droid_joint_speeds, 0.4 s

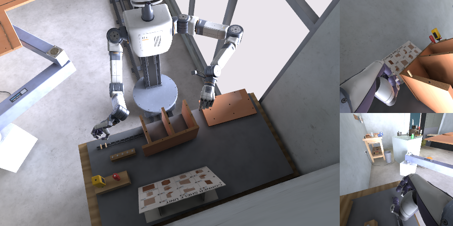R joints 51 13 -7 78 -38 -108 110, 674 -435 141, 56 -31 -77, -48 -88 0, 7, tips 17 31 106, 18 63 108, 7 43 74, -10 40 66, -21 39 59. L joints 100 56 -96 104 55 -28 50, 666 164 230, 46 -32 -83, -77 33 -55, 0, tips 21 -44 80, 17 -48 125, 6 -44 74, -10 -40 66, -22 -39 60. Torso joints 654. Base. Camera 1191 -153 1412, -41 11 -90, 25 97 0

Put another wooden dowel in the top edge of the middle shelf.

[-0.31, -0.02, 0.00, -0.13, 0.03, 0.29, 0.33, 0.92, 0.000, 0.000, 0.000, 0.000, 0.000, 0.000, 0.000, 0.000, 0.000, 0.000, 0.000, 0.000, 0.000, 0.000, 0.000, -0.01, 0.00, 0.00, 0.00, -0.01, 0.00, 0.00, 1.00, 0.000, 0.000, 0.000, 0.000, 0.000, 0.000, 0.000, 0.000, 0.000, 0.000, 0.000, 0.000, 0.000, 0.000, 0.000, 0.003, 0.000, 0.000, 0.000]
